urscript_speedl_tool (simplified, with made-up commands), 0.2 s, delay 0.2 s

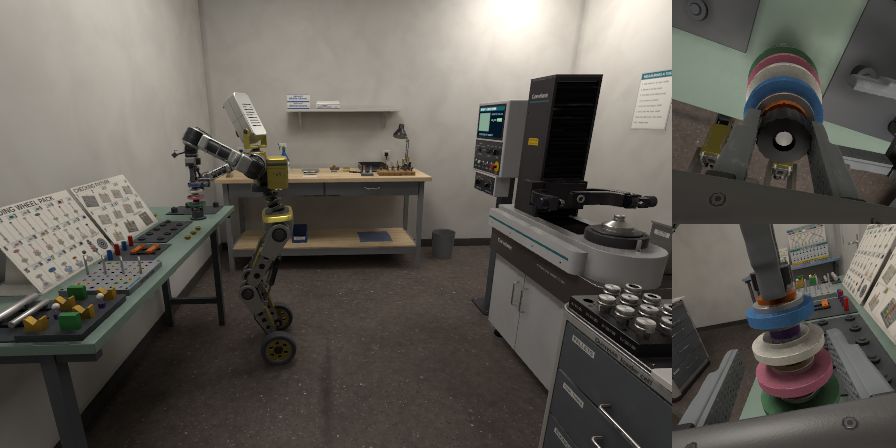R -797 352 2065, 16 0 -99, -99 0 -16, 69. L -786 304 1999, 0 100 0, -16 0 99, 39. Base. Camera 501, 0 27 96, 100 0 0

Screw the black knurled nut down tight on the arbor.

right: speedl(in_tool([0.000, 0.000, 0.000, 0.00, 0.00, 0.00]), a=5)
right: rq_move(94)
left: speedl(in_tool([0.002, 0.003, 0.001, 0.02, -0.02, 1.88]), a=5)
left: rq_move(254)
set_base([0.000, 0.000, 0.00])
